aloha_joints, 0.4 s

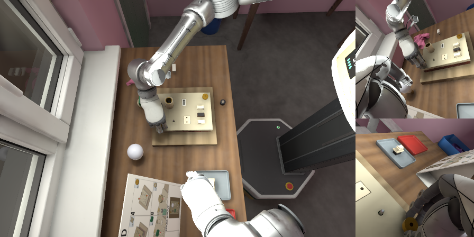R joints 68 28 -73 68 108 -58 -65, 667 -6 90, 1 0 -100, -26 96 0, 16, tips 16 35 134, 26 68 136, 7 67 135, -11 47 60. L joints 28 66 -18 130 83 -74 -4, 532 269 287, 0 0 -100, -51 86 1, 73, tips 9 10 133, 16 -111 135, 7 -47 80, -11 -43 71. Torso joints 801. Base. Camera 578 290 871, 2 -37 -93, -100 0 -3
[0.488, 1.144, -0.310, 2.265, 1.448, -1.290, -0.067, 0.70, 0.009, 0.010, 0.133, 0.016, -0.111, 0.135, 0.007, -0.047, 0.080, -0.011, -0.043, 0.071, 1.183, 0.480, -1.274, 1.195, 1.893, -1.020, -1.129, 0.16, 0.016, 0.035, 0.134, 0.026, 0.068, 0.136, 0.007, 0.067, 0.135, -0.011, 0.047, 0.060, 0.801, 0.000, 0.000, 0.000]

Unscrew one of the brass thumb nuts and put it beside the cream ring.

[0.487, 1.143, -0.310, 2.263, 1.450, -1.290, -0.069, 0.70, 0.008, 0.010, 0.133, 0.016, -0.112, 0.135, 0.007, -0.047, 0.081, -0.011, -0.043, 0.071, 1.205, 0.501, -1.266, 1.234, 1.892, -1.037, -1.085, 0.02, 0.017, 0.050, 0.129, 0.024, 0.057, 0.133, 0.007, 0.060, 0.132, -0.011, 0.047, 0.060, 0.801, 0.000, 0.000, 0.001]
